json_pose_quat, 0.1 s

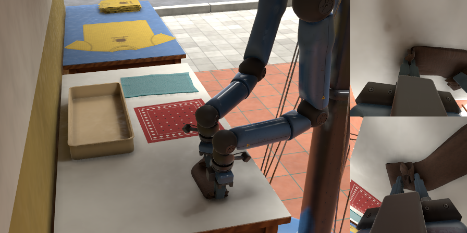R 346 123 42, -10 -27 -96, 34 89 -29, 30. L 332 283 16, 4 -14 -99, 24 -96 15, 5. Base. Camera 456 1415 909, 1 -88 -47, -100 0 -2
{"right": {"position": [0.346, 0.123, 0.042], "rotation": [0.026, -0.180, -0.973, 0.144], "gripper": 0.030}, "left": {"position": [0.332, 0.283, 0.016], "rotation": [0.074, 0.990, 0.123, 0.009], "gripper": 0.005}, "base": [0.000, 0.000, 0.000]}

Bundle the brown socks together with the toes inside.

{"right": {"position": [0.346, 0.124, 0.067], "rotation": [0.022, -0.180, -0.976, 0.117]}, "left": {"position": [0.332, 0.283, 0.014], "gripper": 0.000}}
